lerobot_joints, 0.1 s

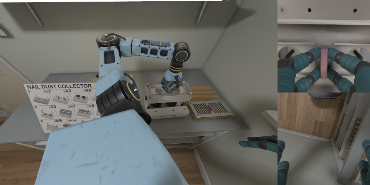R joints 108 22 -87 99 108 -97 -12, 411 -21 275, 0 0 -100, 0 100 0, 112, tips 19 -66 131, 19 66 131, -19 66 131, -19 -66 131. L joints 32 98 -29 123 97 -88 17, 362 387 175, 0 0 -100, -98 21 0, 4, tips 18 10 130, 19 -9 131, -19 -10 131, -19 10 131. Torso joints 700. Base. Head 72 49. Camera 77 77 578, 20 63 -75, 95 -30 0
{"right_j1.pos": 108.0, "right_j2.pos": 21.9, "right_j3.pos": -87.1, "right_j4.pos": 98.8, "right_j5.pos": 108.1, "right_j6.pos": -96.7, "right_j7.pos": -11.6, "right_grip.pos": 100, "right_thumb_x.pos": 18.6, "right_thumb_y.pos": -65.9, "right_thumb_z.pos": 131.2, "right_index_x.pos": 18.6, "right_index_y.pos": 65.7, "right_index_z.pos": 131.2, "right_middle_x.pos": -18.6, "right_middle_y.pos": 65.7, "right_middle_z.pos": 131.2, "right_ring_x.pos": -18.6, "right_ring_y.pos": -65.7, "right_ring_z.pos": 131.2, "left_j1.pos": 31.5, "left_j2.pos": 97.6, "left_j3.pos": -29.1, "left_j4.pos": 123.2, "left_j5.pos": 96.6, "left_j6.pos": -88.4, "left_j7.pos": 16.9, "left_grip.pos": 3, "left_thumb_x.pos": 18.5, "left_thumb_y.pos": 10.5, "left_thumb_z.pos": 130.1, "left_index_x.pos": 18.6, "left_index_y.pos": -9.4, "left_index_z.pos": 131.0, "left_middle_x.pos": -18.6, "left_middle_y.pos": -9.5, "left_middle_z.pos": 130.5, "left_ring_x.pos": -18.6, "left_ring_y.pos": 10.3, "left_ring_z.pos": 130.8, "t1.pos": 700.5, "forward.pos": 0.0, "left.pos": 0.0, "turn_left.pos": 0.0, "pan.pos": 72.3, "tilt.pos": 48.8}

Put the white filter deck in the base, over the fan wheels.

{"right_j1.pos": 108.0, "right_j2.pos": 22.0, "right_j3.pos": -87.1, "right_j4.pos": 98.9, "right_j5.pos": 108.1, "right_j6.pos": -96.7, "right_j7.pos": -11.6, "right_grip.pos": 100, "right_thumb_x.pos": 18.6, "right_thumb_y.pos": -65.8, "right_thumb_z.pos": 131.2, "right_index_x.pos": 18.6, "right_index_y.pos": 65.7, "right_index_z.pos": 131.2, "right_middle_x.pos": -18.6, "right_middle_y.pos": 65.7, "right_middle_z.pos": 131.2, "right_ring_x.pos": -18.6, "right_ring_y.pos": -65.7, "right_ring_z.pos": 131.2, "left_j1.pos": 28.9, "left_j2.pos": 98.2, "left_j3.pos": -33.0, "left_j4.pos": 122.8, "left_j5.pos": 93.3, "left_j6.pos": -82.7, "left_j7.pos": 16.1, "left_grip.pos": 0, "left_thumb_x.pos": 18.5, "left_thumb_y.pos": -10.6, "left_thumb_z.pos": 119.0, "left_index_x.pos": 18.6, "left_index_y.pos": 24.9, "left_index_z.pos": 106.6, "left_middle_x.pos": -18.6, "left_middle_y.pos": 23.8, "left_middle_z.pos": 108.0, "left_ring_x.pos": -18.6, "left_ring_y.pos": -24.6, "left_ring_z.pos": 105.9, "t1.pos": 700.6, "forward.pos": 0.2, "left.pos": -0.2, "turn_left.pos": 0.0, "pan.pos": 72.3, "tilt.pos": 48.8}
